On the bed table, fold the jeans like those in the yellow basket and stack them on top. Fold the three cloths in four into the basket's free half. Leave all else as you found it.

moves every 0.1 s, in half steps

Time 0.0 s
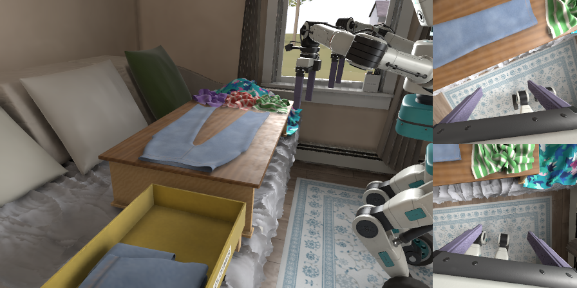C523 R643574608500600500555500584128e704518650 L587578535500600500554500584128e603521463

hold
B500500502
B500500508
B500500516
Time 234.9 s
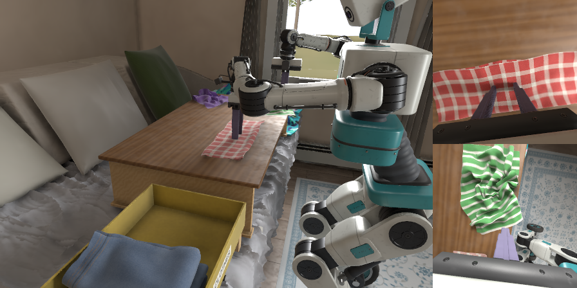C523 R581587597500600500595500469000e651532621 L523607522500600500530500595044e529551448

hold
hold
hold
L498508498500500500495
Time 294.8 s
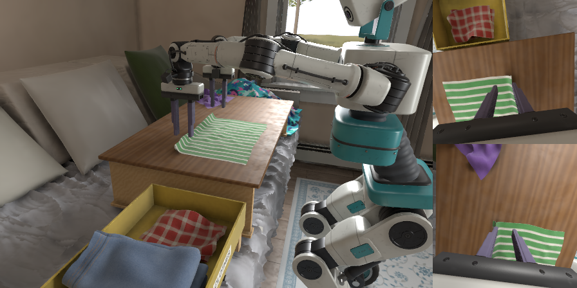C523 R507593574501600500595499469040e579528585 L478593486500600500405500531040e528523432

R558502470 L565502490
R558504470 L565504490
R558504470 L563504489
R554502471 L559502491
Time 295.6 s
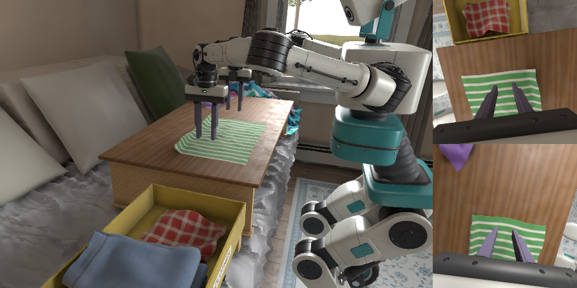C523 R522594566500600500595500469040e590525598 L495594483500600500405500531040e530519417

hold
hold
R498518502 L498518498
R500534500 L499534496
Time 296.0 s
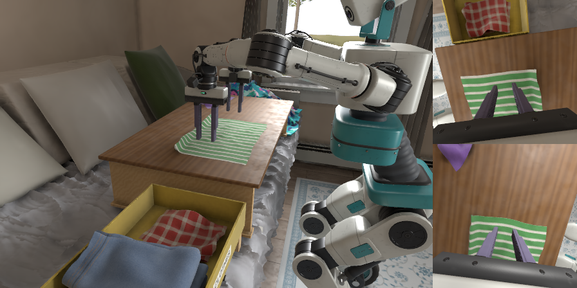C523 R522597566500600500595500469040e590526598 L495597483500600500405500531040e530520417

R500542500 L497540493e499510496
R500538500 L497538493502500500500
R500538500e496512499 L497538495
R498536502e498510500 L497538495
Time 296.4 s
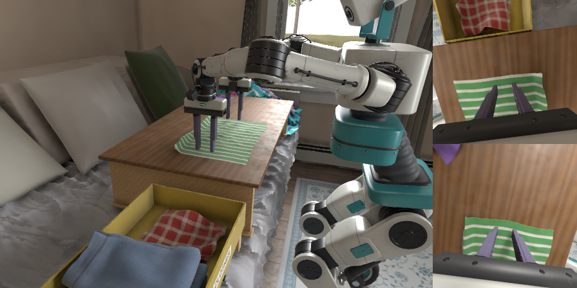C523 R522606566500600500595500469040e589529599 L494606481500600501405500531040e530523416

R500522500 L498524498
R500508500498500500500
hold
R500500500
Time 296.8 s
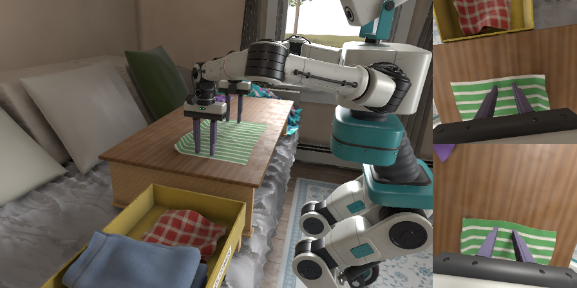C523 R522607566500600499595500469040e589530599 L494608481500600501405500531040e529524416

hold
R500502500 L500502500
R500504500 L500504500
R500506500
R500508500 L500506500
hold
R500510500500500500495 L500508500500500500495
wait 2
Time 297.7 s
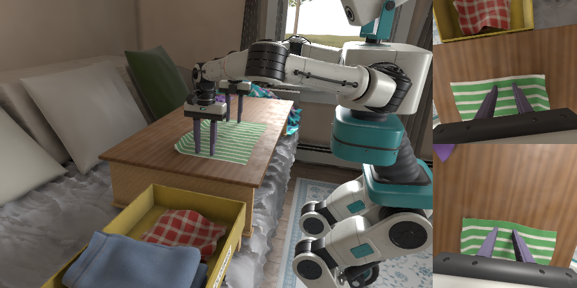C523 R522608566500600500595500469040e589531599 L494608481500600501405500531040e529524416

R500508500
L500508500500500500497
hold
R500508500500500500495 L500506500500502500497
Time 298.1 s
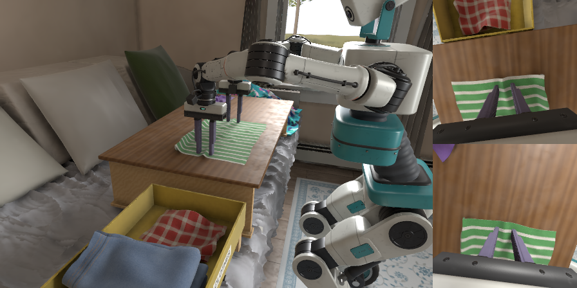C523 R522608566500600500595500469035e589531599 L494608481500600501405500531033e529524417

hold
R500510500500500500495 L500508500500500500495
hold
R500508500
hold
R500510500
hold
hold
R500508500
hold
R500510500
hold
hold
hold
R500508500
hold
R500510500
hold
hold
hold
hold
R500508500
hold
R500510500
hold
hold
hold
hold
R500508500
hold
R500510500
hold
hold
hold
hold
hold
R500508500
hold
R500510500
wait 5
R500508500
hold
R500510500
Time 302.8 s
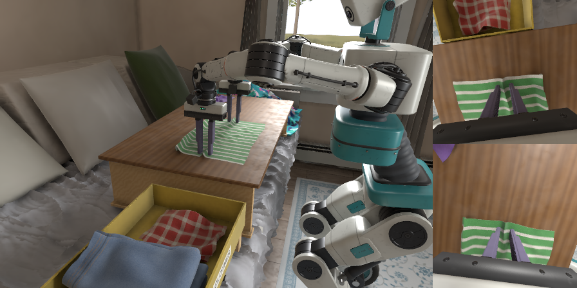C523 R522608566500600500595500469025e589531599 L494608481500600500405500531025e529524417

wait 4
R500508500500500500495 L500508500500500498495
hold
R500510500 L500508500500500500500
hold
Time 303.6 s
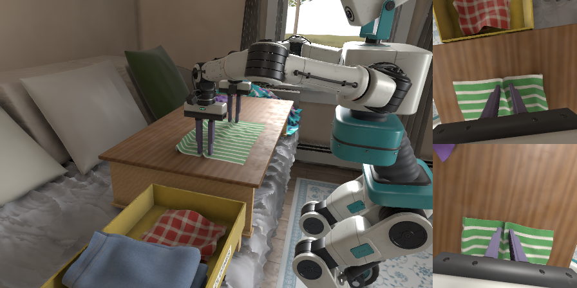C523 R522608566500600500595500469021e589531599 L494608481500600501405500531020e529524417

R500510500498500500497
L500510498500500500497
R500510502500500500500
hold
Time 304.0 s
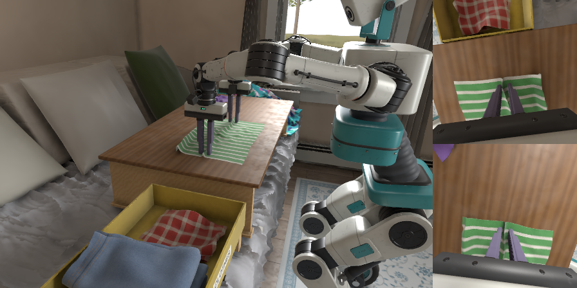C523 R522608566500600500595500469018e589531599 L494608481499600501405499531018e529524416

R500510502500500500497 L500508500500500498497
hold
R500510500500500500495 L498510500500500500495
hold
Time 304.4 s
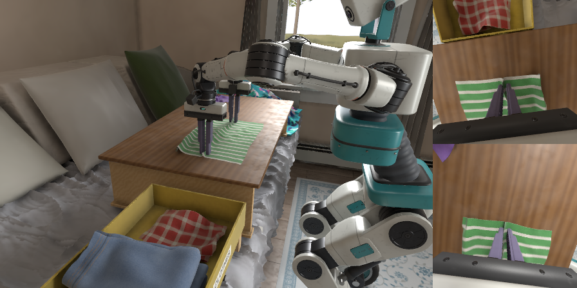C523 R522608566500600500595500469011e589531599 L494608481500600501405500531010e529524416

R500510500500500500497
hold
R500510502500500498504
L500508498
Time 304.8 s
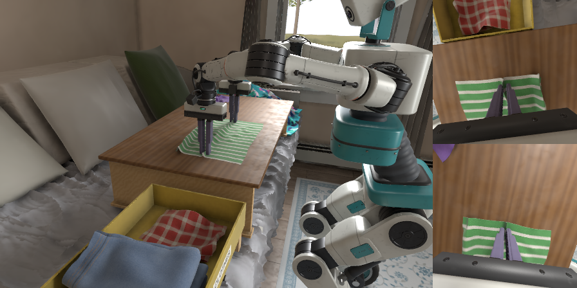C523 R522608566500600500595500469006e589531599 L494608481500600501405500531010e529524416

hold
hold
L500510500
hold
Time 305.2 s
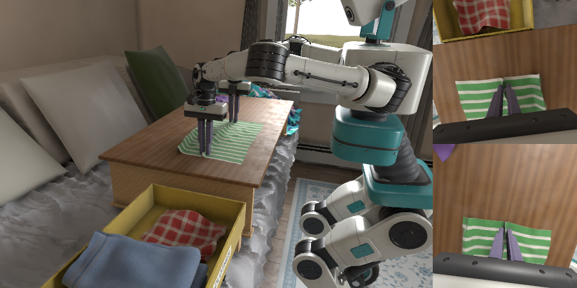C523 R522608566500600500595500469010e589531598 L494608481500600501405499531010e529524416

R500510500500500500497 L500510498498500500497
hold
L500510500500500498500
R500510500498500500505
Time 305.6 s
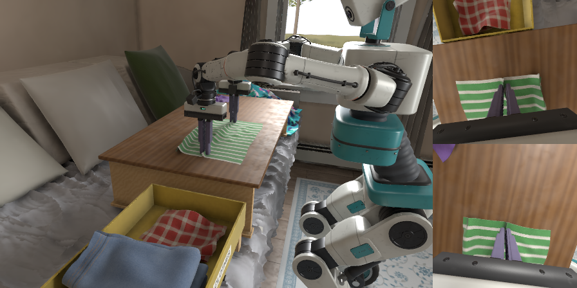C523 R522608566500600500595500469004e589531598 L494608481500600501405500531006e529524417

hold
hold
R500510500500500500495
hold
hold
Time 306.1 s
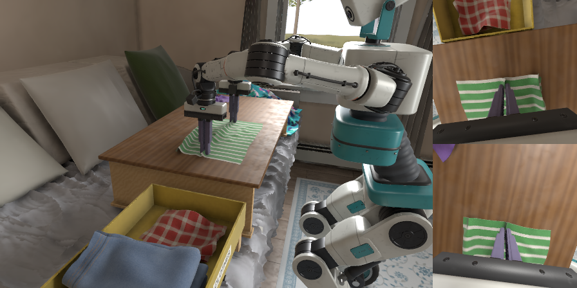C523 R522608566499600500595500469004e589531599 L494608481500600501405500531006e529525417

hold
hold
hold
hold
hold
hold
hold
R502510500
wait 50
R502494502 L500494498500500502500
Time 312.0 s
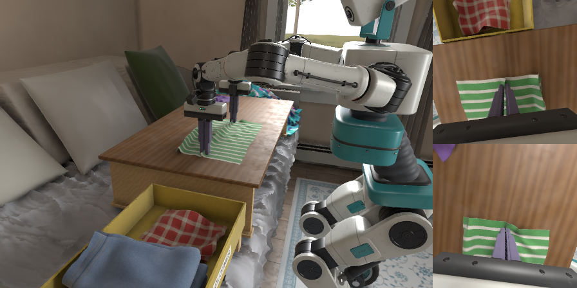C523 R522608566499600500595501469002e589531599 L494608481500600501405500531006e529524417

R502478502502500500500 L500476498
R500464502501500504500 L498462500501500504495
R500460502501500504500 L498458500503500505500
R498458502502500502500 L498460500501500504500
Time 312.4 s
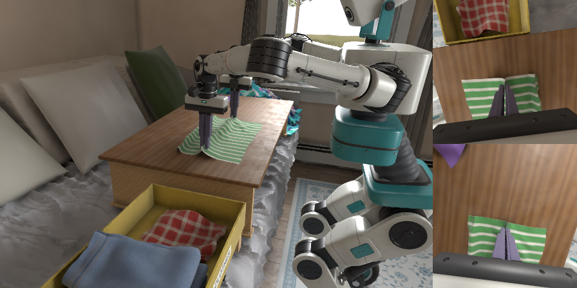C523 R522601567497600501595503469002e591528600 L494601481497600501405497531005e530521414

R498458502502500502500 L498458500501500504500
R496456501501500504500 L498458500501500504500
R496456501503500507500 L496456501501500504500e509476496
R495456503503500507500 L494456501501500504500e509474498
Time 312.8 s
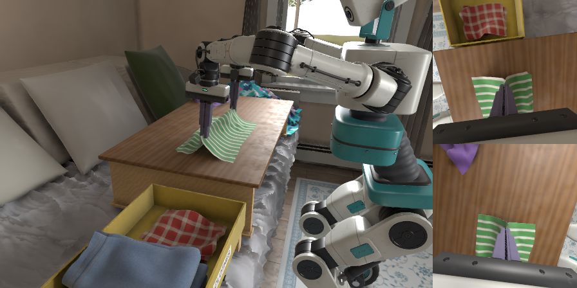C523 R521591567494600502595507469002e592523600 L493591481493600502405493531002e532517413

R495456505501500504500 L492454500501500506500
R491452504501500504500 L491452502501500506500
R489452502503500507500 L491452502503500507500
R489450504503500507500 L489450504503500507500
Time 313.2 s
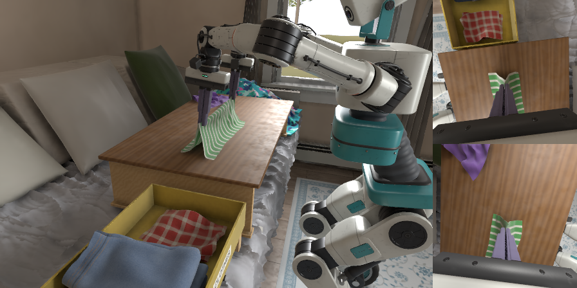C523 R519581568489599504594511469002e593519599 L491581481489599504406488531002e534512412

R489450504503500507500 L487450504501500506500
R487448504501500506500 L487448504501500504500
R489450504501500506500 L487450504501500504500
R493468503 L492470500501500504500
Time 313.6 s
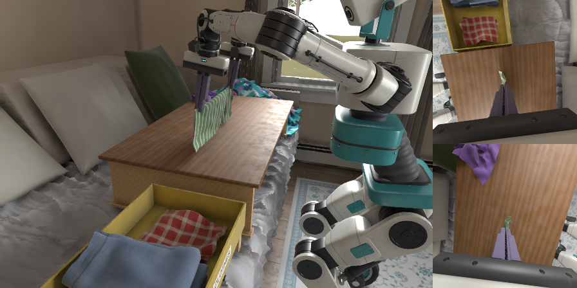C523 R517569569485599504594516469002e594514598 L489569482485599505406484531002e535509413

L498490502
R498500502
hold
hold
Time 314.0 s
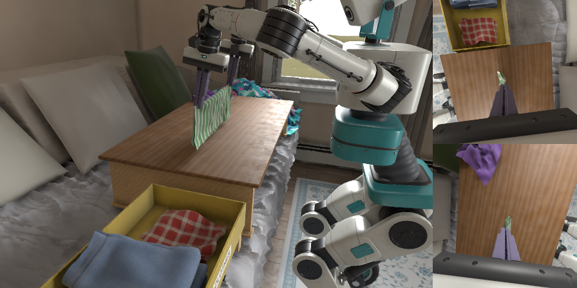C523 R516568569484599505594516469002e594514598 L488568482484599505406483531002e535508413

hold
hold
hold
hold
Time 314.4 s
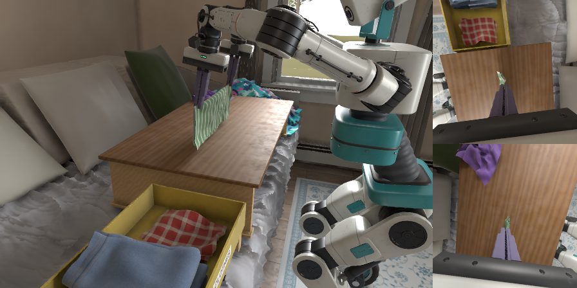C523 R516568569484599505594516469002e594514598 L488568482484599505406483531002e535508413

hold
hold
hold
hold
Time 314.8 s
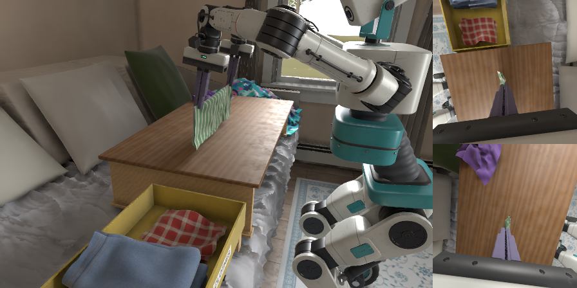C523 R516568569484599505594516469002e594514598 L488568482484599505406483531002e535508413

hold
hold
hold
R502510498502500502500 L500510498502500502500
R504520499503500505500 L503520496501500504500e504498489
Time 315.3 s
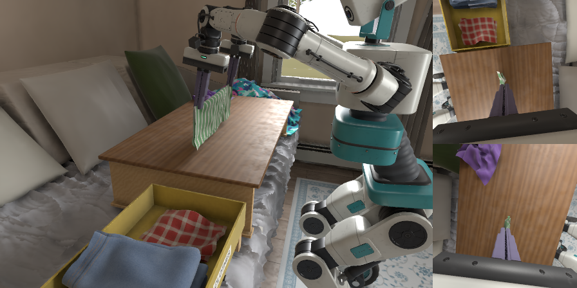C523 R517569569484599505594517469002e594514598 L488569482483598506406482531002e535509412

R507526497503500505500 L507526497501500504500
R509528498501500504500e514502513 L511526498501500504500
R513528496501500504500e515504515 L513528496501500504500
R515528495501500506500e517508517 L515530495501500504500
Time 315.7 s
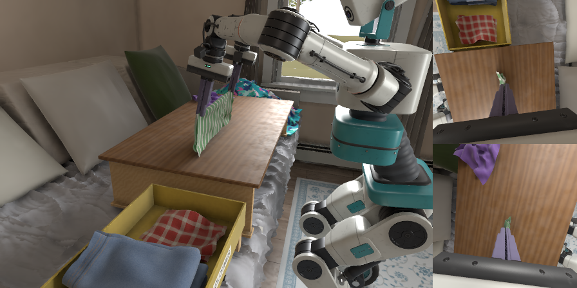C523 R519575568480598507593521470002e597515601 L490575482480598507407479530002e536509409

R520532493501500506500 L520532493503500507500
R524534490503500507500 L526534491503500507500
R532536490502500509500 L532536490502500509500
R539540489502500509500 L537540489502500509500
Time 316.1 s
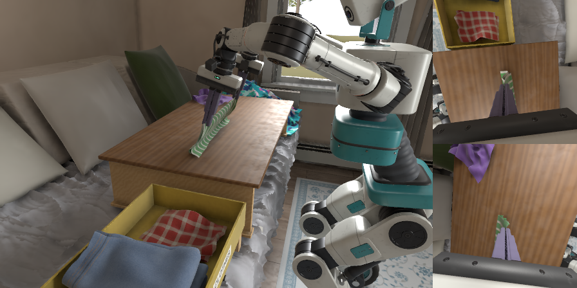C523 R524582566474596509591527470002e602518606 L496582480474596508409473530002e537512403

R541542487502500509500 L541540485503500507500
R544540484502500509500 L544540484503500507500
R543536486503500507500 L543538486502500509500
R541534487501500506500 L541536487502500509500
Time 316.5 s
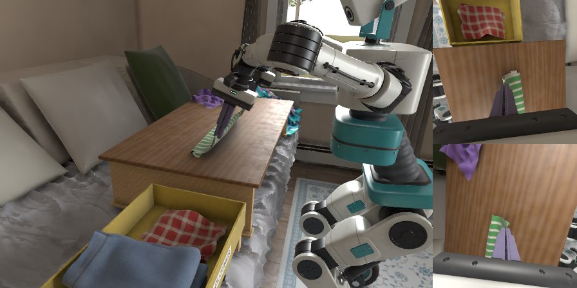C523 R534591563468594511589534471002e607521610 L505591476468594510411466529002e539515396

R537532489501500506500 L537532489503500507500
R532530490503500507500 L533528488503500505500
R528524491503500505500 L526524491501500504500
R524520492501500504500 L525522497501500504500e494540491
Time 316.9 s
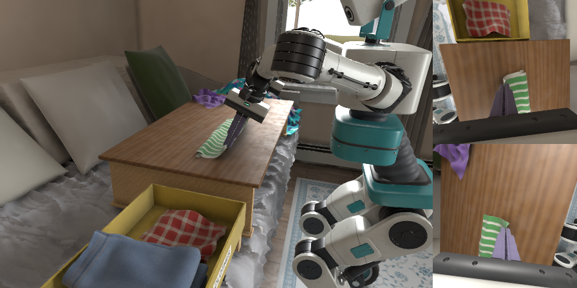C523 R541597561463592513588539472002e610524612 L513598474463592512412461529002e540518393

R522520492501500504500 L525520495501500504500e488594479
R524522490501500504500 L524520490501500504500e492622478
R528522491501500504500e506508503 L525522488501500506500e501618482
R530522493503500507500e506506503 L527522489502500509500e510602488
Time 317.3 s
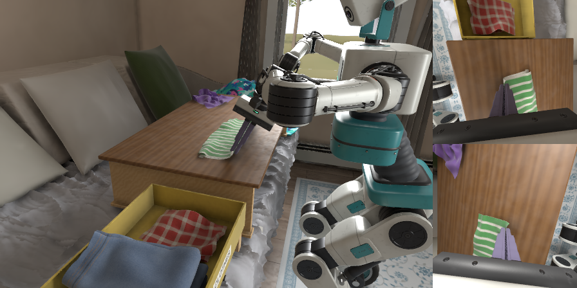C523 R546602559460591513586543472002e611526613 L518602473460591513414458528002e538541389

R526518493503500507500 L524518490503498507500e512578490
R515510495 L513512494e509546498
L504504499e502514502
hold
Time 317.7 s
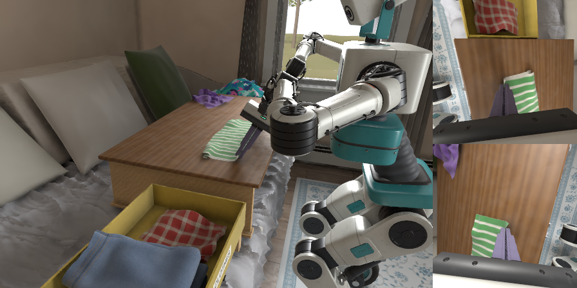C523 R550605558457589514585545472002e611527614 L522605471457589514415455527002e540551387

L500500500500500502500
L500500500
hold
R500500500500500500510 L500500500500500500510
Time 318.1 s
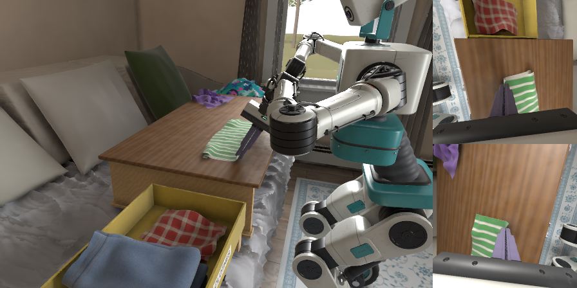C523 R550605558457589514585545472002e611527614 L522605471457589514415454527002e540551388

R496500501500500500507 L495500503500500500507
R489500502500500502515 L489498504500500500515
R489498502 L489496504
R493496503500500500514 L493496503500502500514
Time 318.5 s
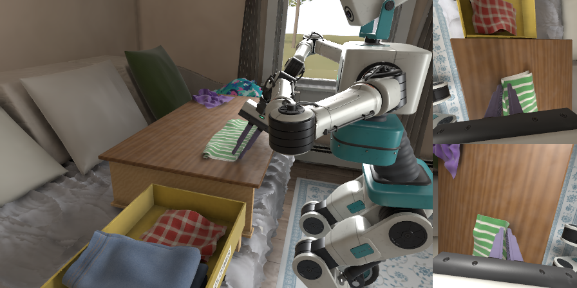C523 R548604558456589514584546472020e611527614 L520604472457589514415455527025e540551388

R496494501 L495494503
R498492500500500500503 L498494502500500500503
R500490500 L502490500498500498500
R504486499498500498503 L505486497498500498503
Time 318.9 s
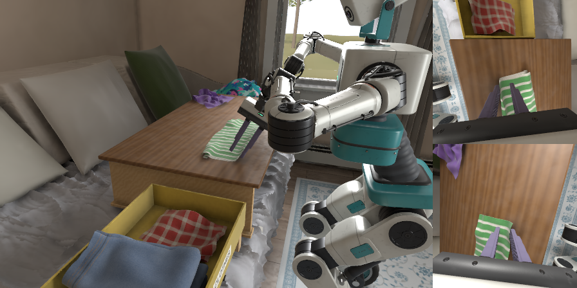C523 R548602558457589514585545472033e612526614 L520602472458590514415455528032e539551389

R511480498 L509482496498500498500
R513474496498500498503 L513476494498500498503
R520470493499500496500 L519470495500500498500
R524470492 L522468492499500496500
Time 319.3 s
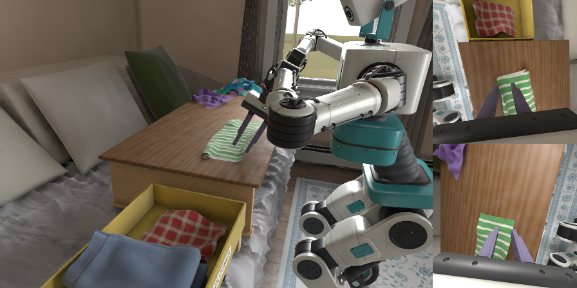C523 R552596557459590513586543472035e614524614 L523597471459590514414457528035e539548389

R515478495 L515476495
hold
hold
R500500500
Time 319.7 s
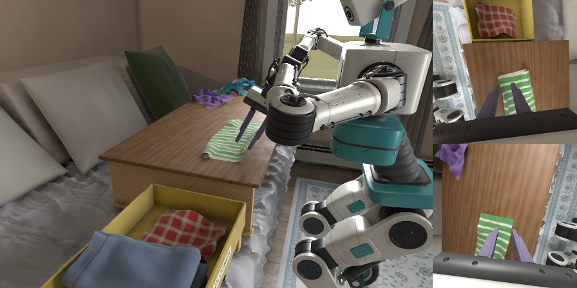C523 R553594557459590513586543472035e615522614 L525594471460591513414458529035e538547389

R500500502500500498506 L500500500500500500503
R494492519504492499500 L500496510498510500500
R486482542509482498513 L500492524494522497505
R483480556511476496500 L500490531493528497500
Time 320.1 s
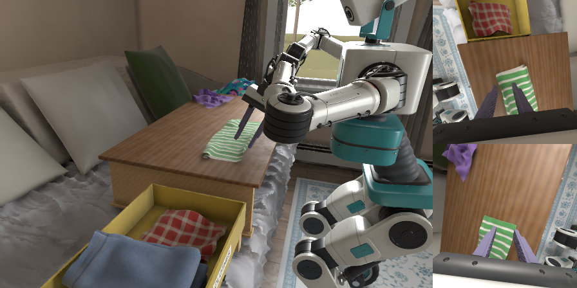C523 R551592563460590513589542482048e619522616 L525593474463592515417460539040e537546391

R481482558511476494506 L500492531493528497500
R481482558511476496500 L500492531493528497500
R481482558511476496506 L498494530493528495504e487490524
R481484558513476496500 L498494532493528495500e487488526
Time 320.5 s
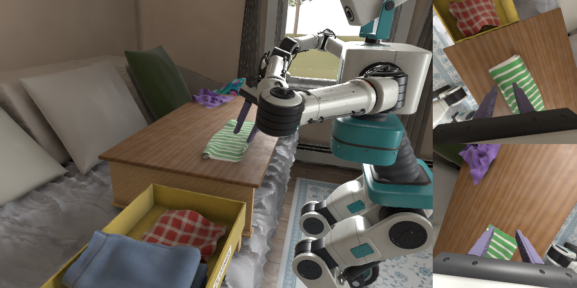C523 R547588576460591513592540502060e627524618 L524592481470594516426466558044e534545396

R480486555513476496507e524496504 L498496530493528497500
R480486555513476496500 L498496530493528497500
R480488555513476494506 L500496531493528497504
R480492555511476494500 L498498532493528497500
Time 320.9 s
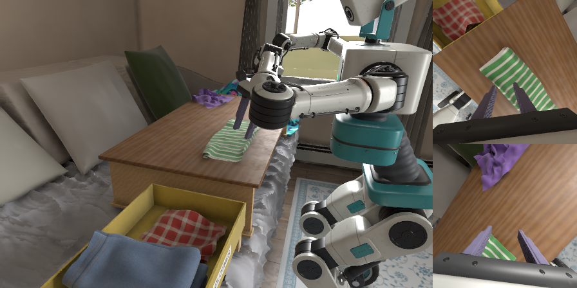C523 R542585588461591514591535523073e631524619 L524591488476596516440472575048e531543403

R479492557511476496507 L498498532493528497500
R477494557513476496500 L498500530493528497500
R478496555513476496504 L498500530493528497500
R478500553511476496500 L498500532493528495500
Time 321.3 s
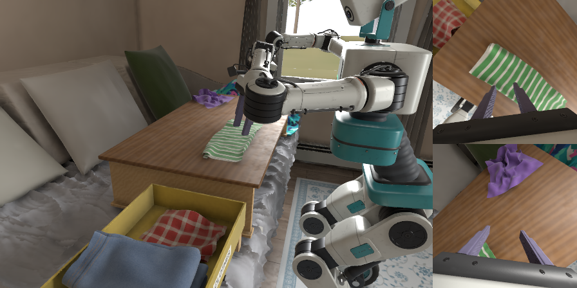C523 R537584601462591515586529542084e632525620 L524591495483597515457479588048e529543411

R478500555511476496504 L496500532493528497503
R475500556513476496500 L496502532493528497500
R476500554513476496505 L498504532493528497500
R476502554513476496500 L498506532493528497500
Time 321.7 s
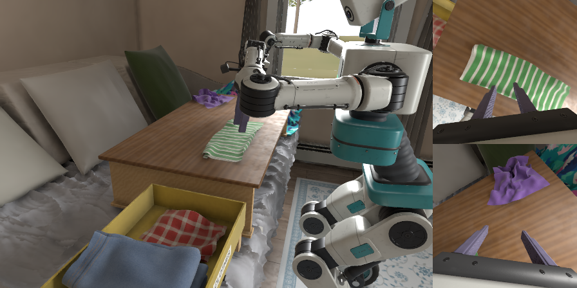C523 R532585613462591516577522560093e631526620 L523591502489599512477486596051e527542420

R476504554513476496504 L496508532493528497500
R474504554513478496500 L496508532493528497500
R474504554511478496504 L496510532494528497500
R474506554511476496500e481494494 L496510532494528497500
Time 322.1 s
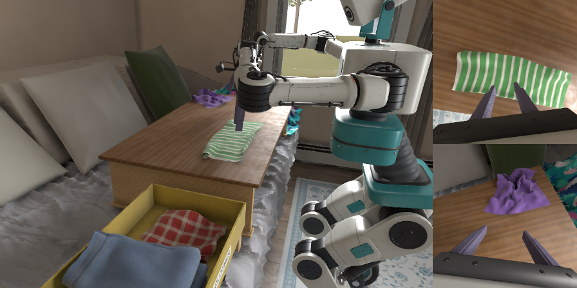C523 R526586625462591516565514574101e627526619 L522593509494599508498492600051e526542429

R474508554513476496505 L496512532493528497500
R474508554513476496500 L496512532493528497500
R472510554513476496504 L494514531493528497500
R470512553513476496500 L494516531493528497500
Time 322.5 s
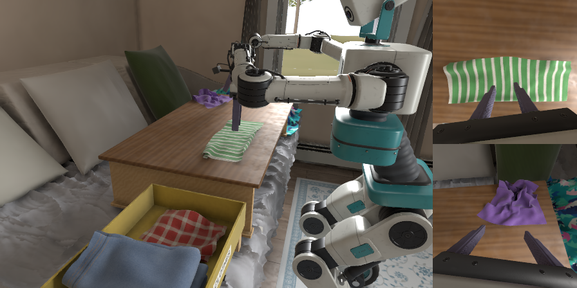C523 R520588637462591517550505586110e621526617 L521596516499600503520498598051e527543439

R472512552513478496500 L496516532493528497500
R484510534509484498500 L498510522496518499500
R493504513 L499504508500506500500
hold
